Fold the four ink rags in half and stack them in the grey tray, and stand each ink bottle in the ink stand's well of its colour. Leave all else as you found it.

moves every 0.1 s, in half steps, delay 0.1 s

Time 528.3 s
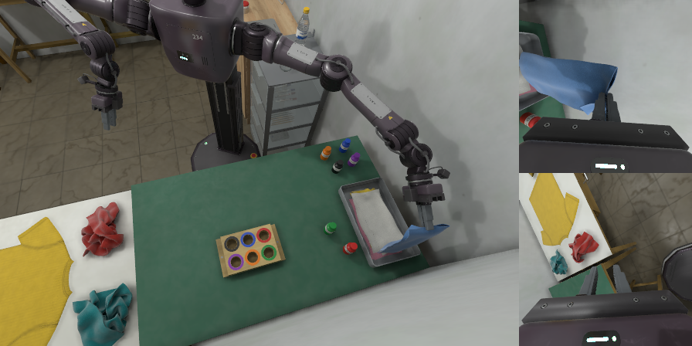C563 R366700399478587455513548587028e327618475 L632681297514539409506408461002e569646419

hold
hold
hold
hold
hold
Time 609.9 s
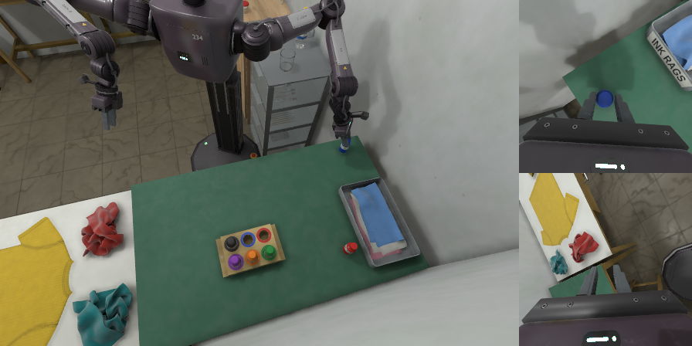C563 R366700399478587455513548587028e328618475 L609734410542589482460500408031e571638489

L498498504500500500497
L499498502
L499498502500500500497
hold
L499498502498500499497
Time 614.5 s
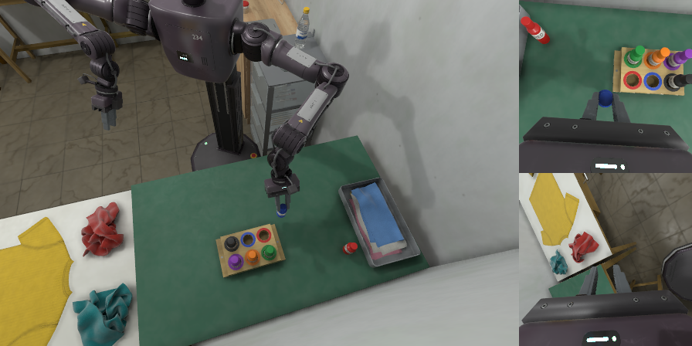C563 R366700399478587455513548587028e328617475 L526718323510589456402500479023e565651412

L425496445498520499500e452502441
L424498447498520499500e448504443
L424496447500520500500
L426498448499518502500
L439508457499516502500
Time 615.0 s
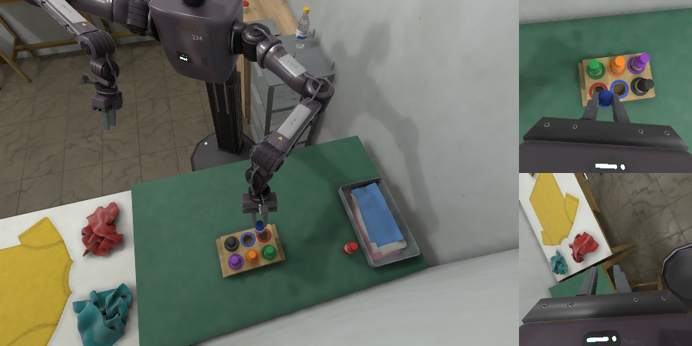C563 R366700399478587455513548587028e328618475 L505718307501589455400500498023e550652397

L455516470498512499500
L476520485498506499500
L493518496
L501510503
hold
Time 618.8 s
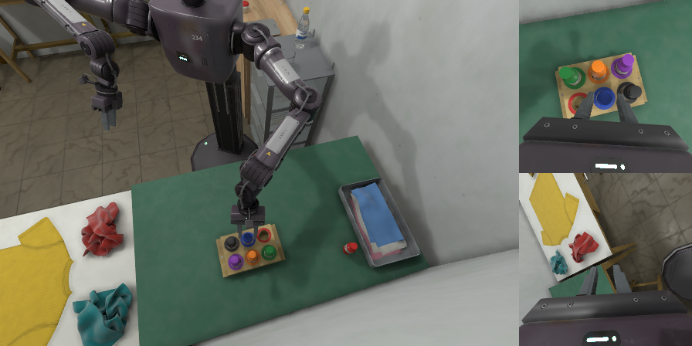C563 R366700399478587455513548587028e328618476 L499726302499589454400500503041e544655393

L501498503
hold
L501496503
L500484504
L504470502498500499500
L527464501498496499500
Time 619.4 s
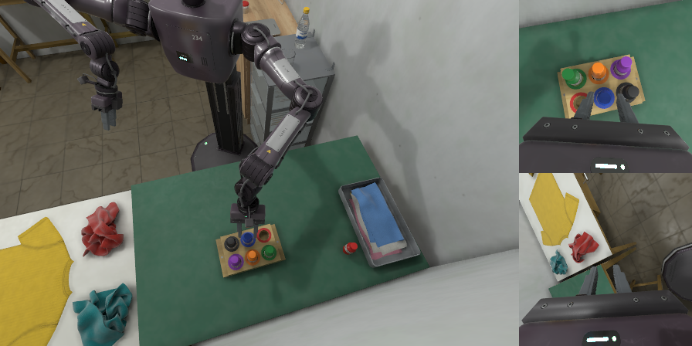C563 R366700399478587455513548587028e328618476 L499722302499589454400500503041e545654393

L555468499498490499503
L579480496496486500500
L596492494494486499500
L603500493495484497500
L602500495495484497500
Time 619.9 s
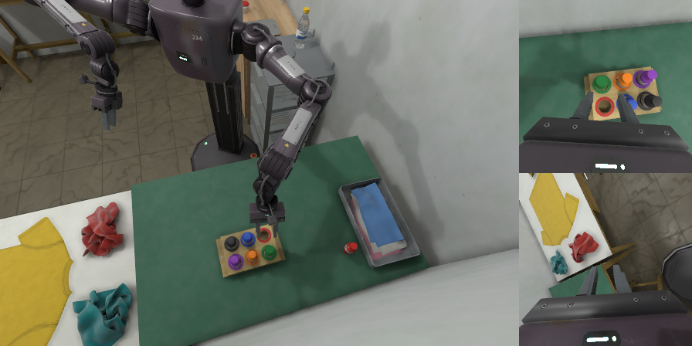C563 R366700399478587455513548587028e328618476 L521718300506587451400501491044e553653399

L599500496494484499500
L600500494494484499503
L600498494494484499500
L599498496494482499500
L599500496495482497500
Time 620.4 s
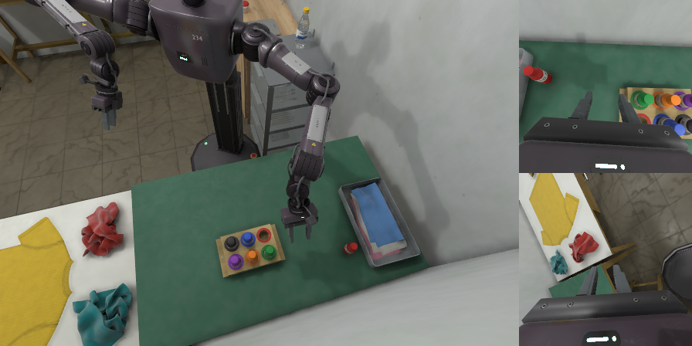C563 R366700399478587455513548587028e328618476 L549719298515584448403501475047e560653406

L598500495495484497500e504494505
L599498496494484499500
L599496496494484499503
L598500498495484497500
L595498496495484497504
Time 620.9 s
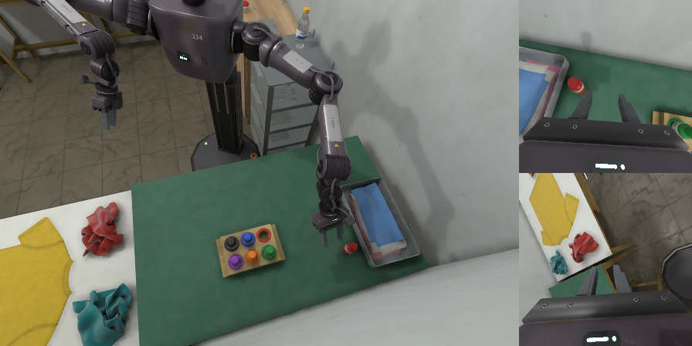C563 R366700399478587455513548587028e328617475 L577719296524582447408501460047e561652407

L590504496494484499500
L581510497494484499500
L552522500
L520532501
L504528502
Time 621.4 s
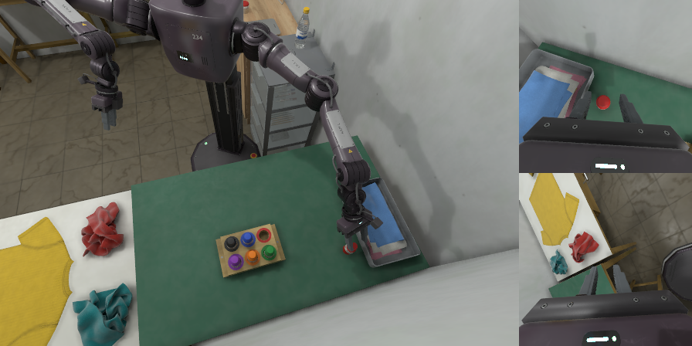C563 R366700399478587455513548587028e328617475 L595725294529580447413500451051e557655403

L500518504
L497510505
hold
hold
hold
hold
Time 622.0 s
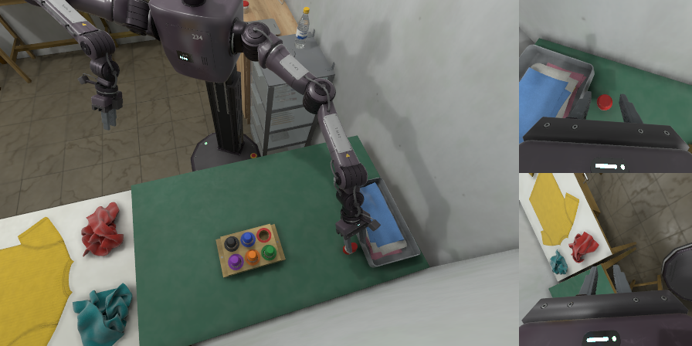C563 R366700399478587455513548587028e328617475 L595728294530580447413500451051e556656403

hold
L495496504
L495494504
hold
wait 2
L498506504
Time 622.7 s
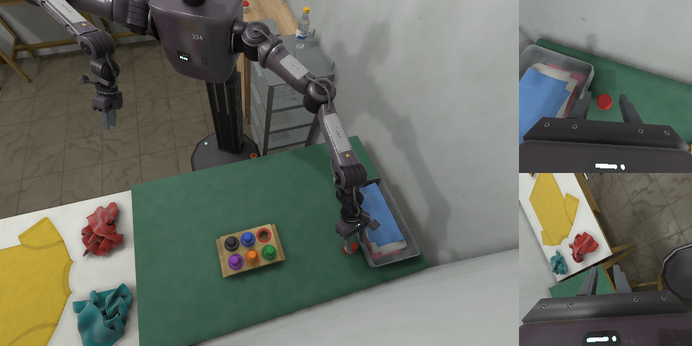C563 R366700399478587455513548587028e328617475 L595727295530580447413500451051e556656403

L498516504
L498522504
L498520504
L498514504
L499508506
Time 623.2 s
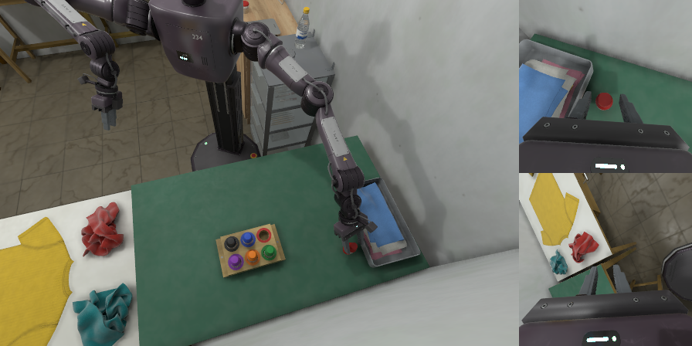C563 R366700399478587455513548587028e328617475 L595733294530580447413500451051e555659402

L497502505
hold
L496496503500500500497
hold
L498496504
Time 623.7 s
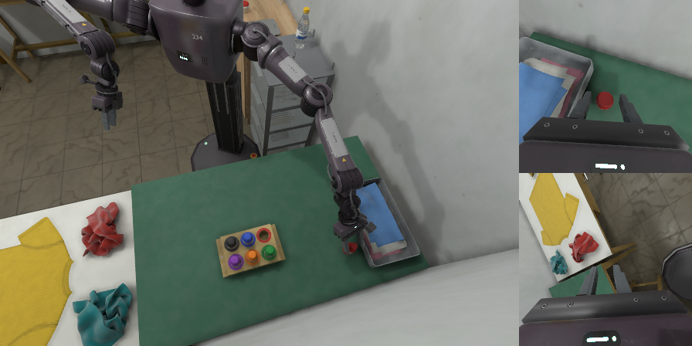C563 R366700399478587455513548587028e328617475 L595734294530580447413500451051e554659402

hold
L498496504500500500497
hold
L497498505500500500497
hold
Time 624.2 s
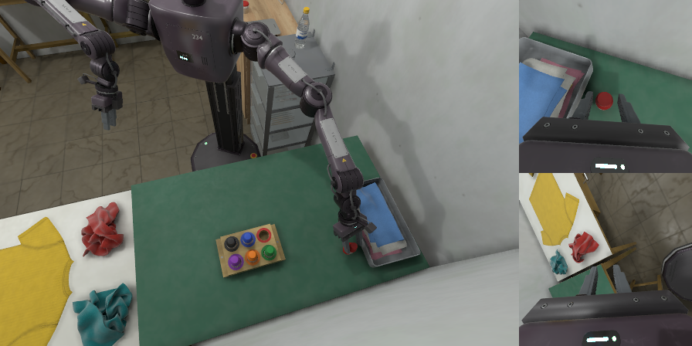C563 R366700399478587455513548587028e328617475 L595734294530580448413500451042e554659401

L500496504498500499497
hold
L498496504500500500497
hold
L496498503500500500497
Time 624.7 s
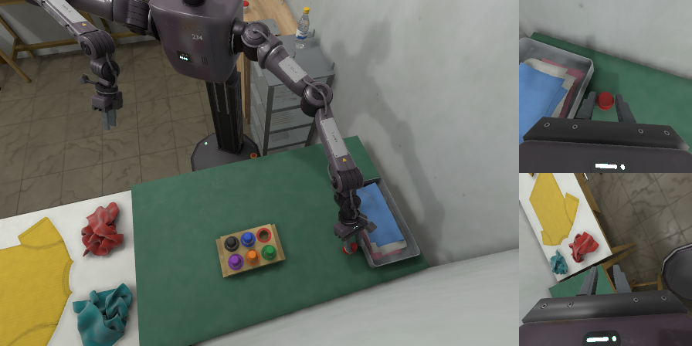C563 R366700399478587455513548587028e328617475 L595734294530580447413500451036e554659402

hold
L497496505500500500497
hold
L498496504500500500497
hold
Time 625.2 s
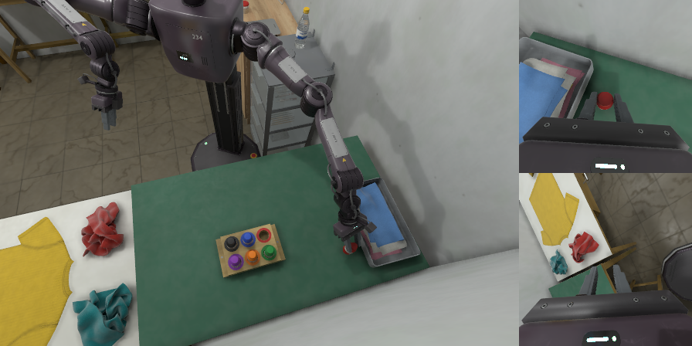C563 R366700399478587455513548587028e328617475 L595734294530580448413500451027e554659401

L498496504500500500497
hold
L497498505498500499497
hold
L498498504500500500500
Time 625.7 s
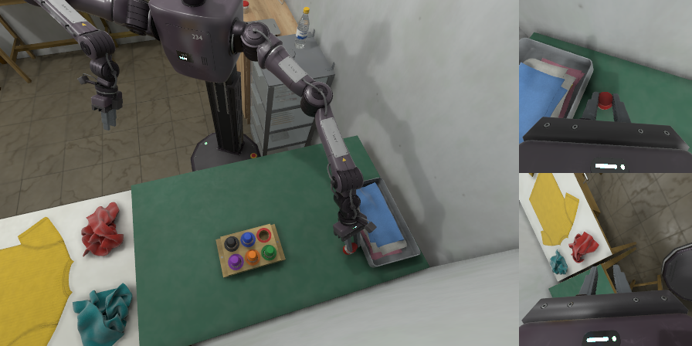C563 R366700399478587455513548587028e328617475 L595733295530579447413500451024e555659402

L498498504500500500497
hold
hold
L498484504
L498468504
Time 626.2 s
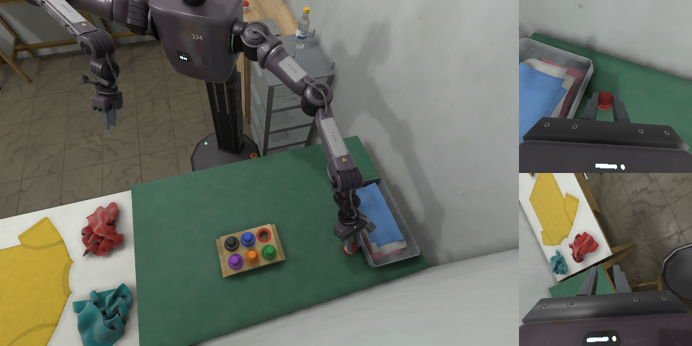C563 R366700399478587455513548587028e328617475 L595733294530579447413500451024e555658402

L495448504
L486440509
L456450515500506500500
L427468523500510500500
L412484526500512500500
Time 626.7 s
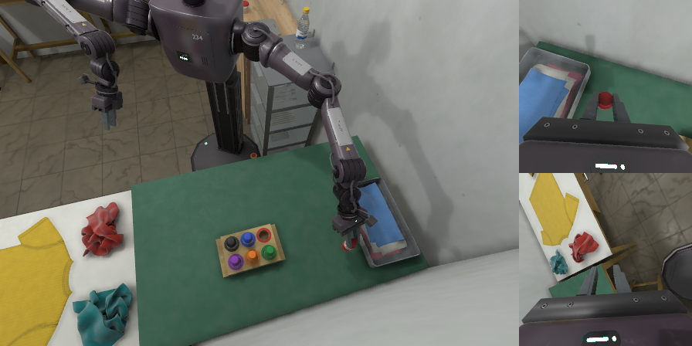C563 R366700399478587455513548587028e328617475 L586721297528579446411500455024e562653409

L407492526500514500500
L407494526502514501500
L407492526502512501500
L407492526500512500500
L407492526500514500500
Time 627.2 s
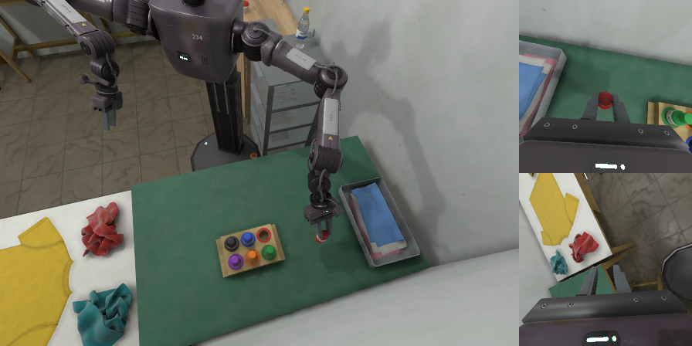C563 R366700399478587455513548587028e328617475 L561719304521580443406501466024e567652415

L407492526500514500500
L407494526500514500500e495498493
L406496516499514502500e490494484
L405498504500516500500e481500472
L403498496500518500500
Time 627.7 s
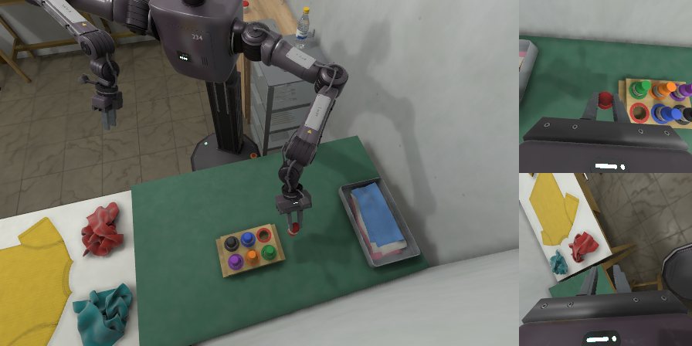C563 R366700399478587455513548587028e328617475 L535718308513579441402501479024e565652413

L403502494500518500500
L412506495500518500500
L425510497500514500500
L455514499500508500500
L486516501
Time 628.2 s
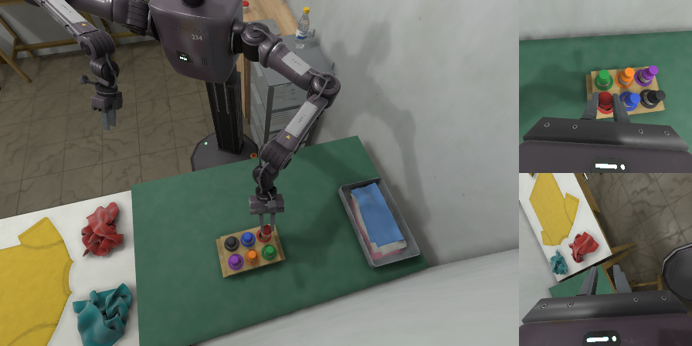C563 R366700399478587455513548587028e328617475 L514721306505580440400501493024e559654405

L501510503
hold
L501498503
hold
hold
hold
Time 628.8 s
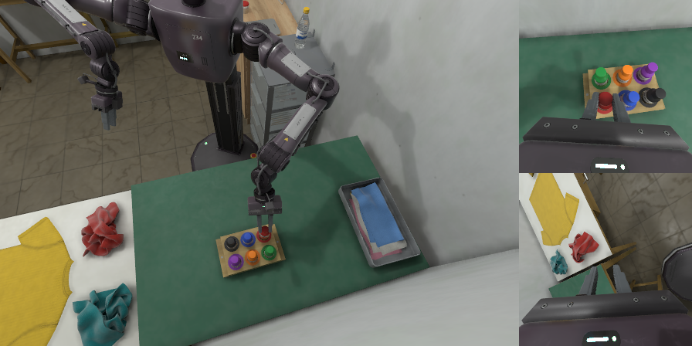C563 R366700399478587455513548587028e328617475 L514723306505580440400501493024e559654405

hold
L502498501
hold
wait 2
L497500505
L497504505
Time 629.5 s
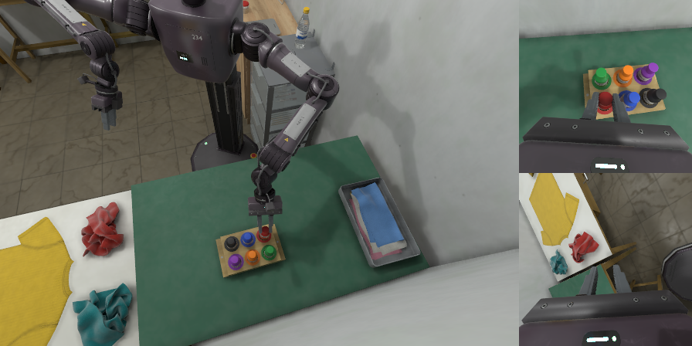C563 R366700399478587455513548587028e328617475 L514723306505580440400501493024e559655405

L500508504
L500508504
L499510502
L499512502
L499514502
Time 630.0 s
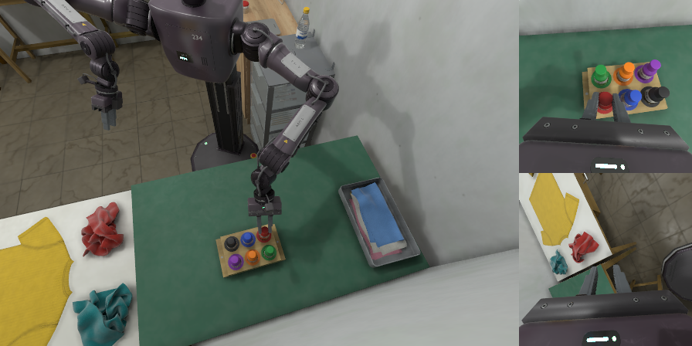C563 R366700399478587455513548587028e328617475 L514726306505580440400501493024e559656405

L501514503
L500514504
L500514504
L499512502
L499506502
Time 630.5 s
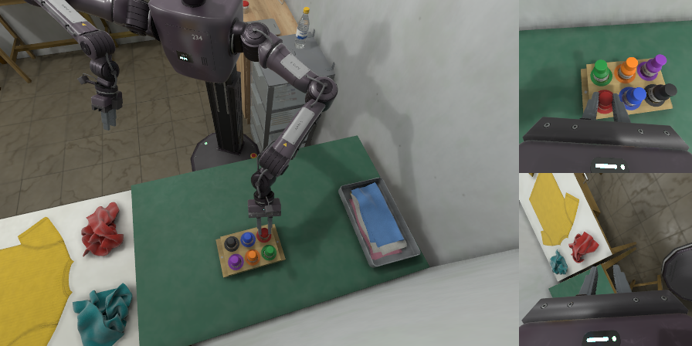C563 R366700399478587455513548587028e328617475 L514731306505580440400501493024e558657405

hold
hold
hold
L501500503500500500518
hold
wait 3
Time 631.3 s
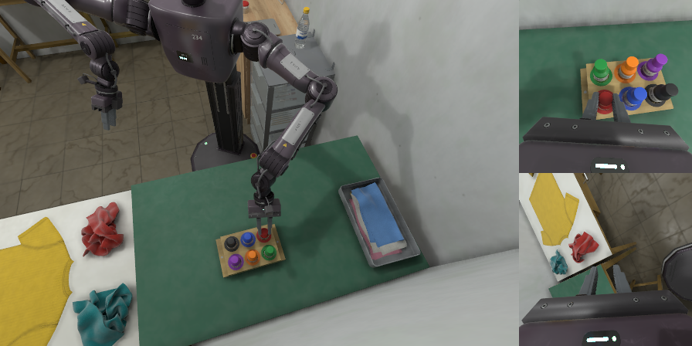C563 R366700399478587455513548587028e328617475 L514731307505580440400501493035e559657405

hold
hold
hold
L499492502
L499486502
L499476502
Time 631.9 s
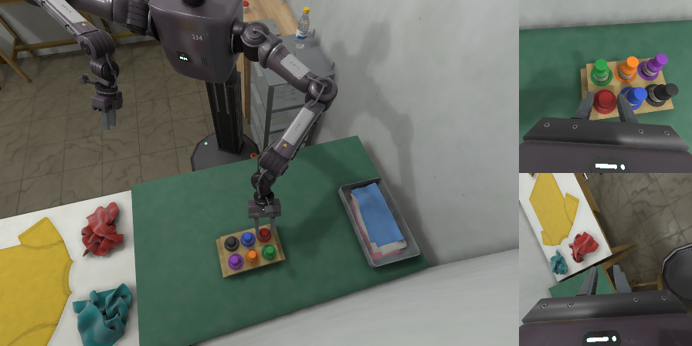C563 R366700399478587455513548587028e328617475 L514730306505580440400501493042e559657405

L499468502
L498470504
L498484504
hold
hold
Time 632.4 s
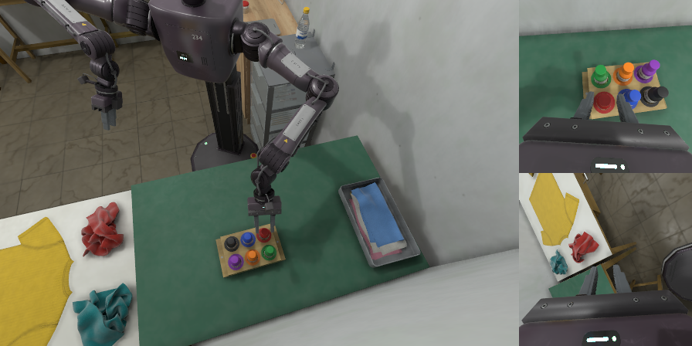C563 R366700399478587455513548587028e328617475 L514725307505580440400501493042e559655406

L499484502
L500468504500500500504
L506454514500498500500
L509450530500496500519
L517452550497490501500
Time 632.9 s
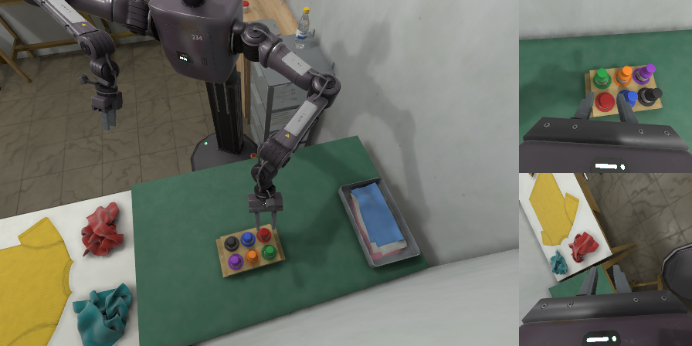C563 R366700399478587455513548587028e328617475 L515716309506580440400501492047e561653408

L526460566498484499528
L530464572498482499500
L527466573496484498514
L526466575496484498500
L528468576498482499514
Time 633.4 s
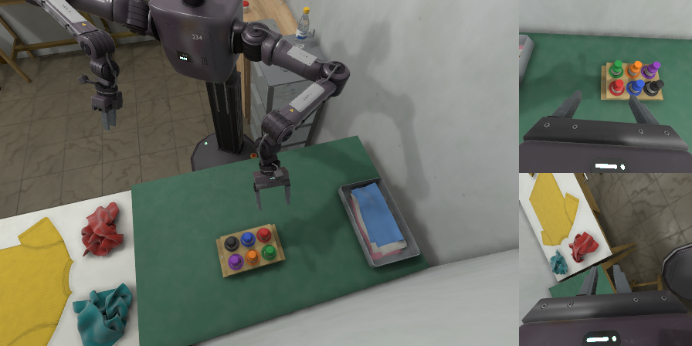C563 R366700399478587455513548587028e328617475 L523706328515577439403501477089e569649419

L529468574498482499500
L527468569498484499508
L518480548500490500500
L508490524500496500500
L503496511500498500500
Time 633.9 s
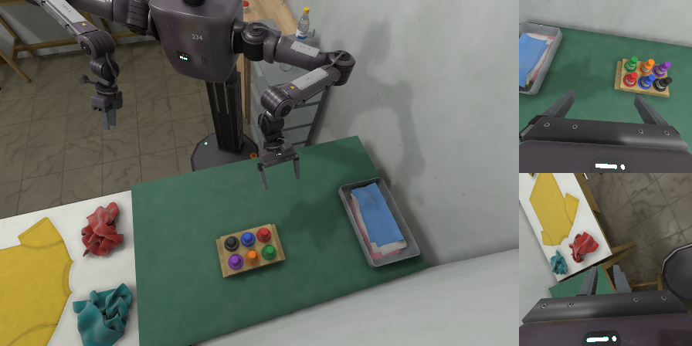C563 R366700399478587455513548587028e328617475 L529700343522577440406500466110e573647426

L503496508500498500500
L502494510500498500500e499492497
L502492513e499492497
L504494514498498499500e500494500
L504496514e499498497
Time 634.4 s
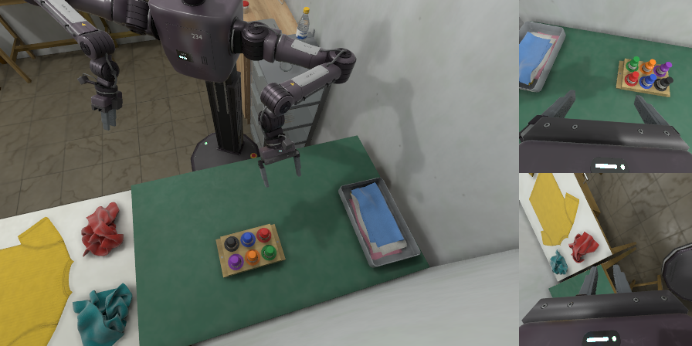C563 R366700399478587455513548587028e328617475 L529699345524576440407500464110e574646428

L503496508500498500500e499496497
Le498498495
Le498498495
Le498500495
Le498500495
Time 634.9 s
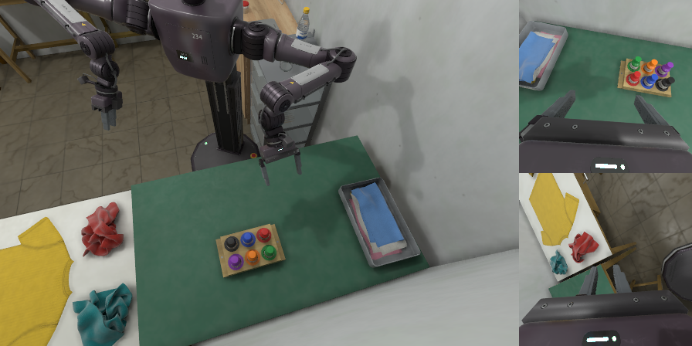C563 R366700399478587455513548587028e328617475 L530699346524576440407501463110e574645428

Le498498495
hold
hold
hold
hold
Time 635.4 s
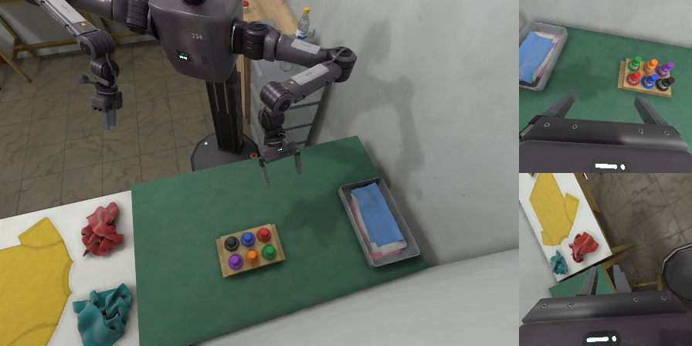C563 R366700399478587455513548587028e328617475 L530699346524576440407501463110e574645428

hold
hold
hold
hold
hold
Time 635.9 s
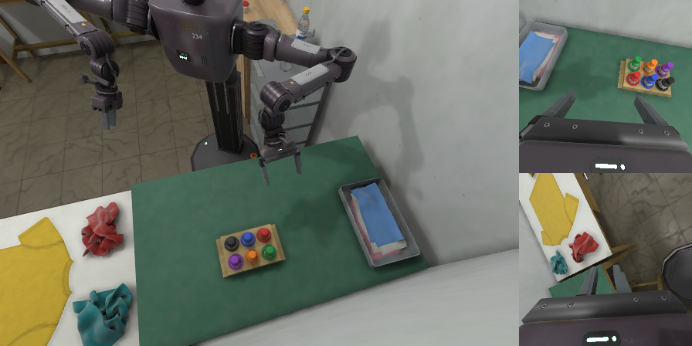C563 R366700399478587455513548587028e328617475 L530699346524576440407501463110e574645428

done
